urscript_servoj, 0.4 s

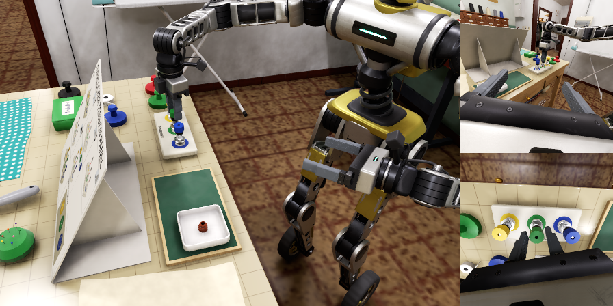R joints 73 54 -70 85 -100 95 -143, 495 -331 83, -1 0 -100, 16 99 0, 35. L joints 12 29 -1 111 -75 68 -64, 433 121 181, 27 -96 -7, -96 -25 -14, 110. Torso joints 448. Base. Camera 973 441 656, -52 -58 -63, -75 66 2
servoj([1.2667, 0.9396, -1.2185, 1.4759, -1.7521, 1.6590, -2.4881]) # right
rq_move(174) # right
servoj([0.2057, 0.5123, -0.0231, 1.9379, -1.3073, 1.1842, -1.1194]) # left
rq_move(0) # left
set_torso([0.448])
set_base([0.000, 0.000, 0.0000])

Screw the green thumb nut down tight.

servoj([1.2578, 0.9392, -1.2057, 1.4780, -1.7574, 1.6619, -2.2931]) # right
rq_move(214) # right
set_base([0.000, 0.000, -0.0001])
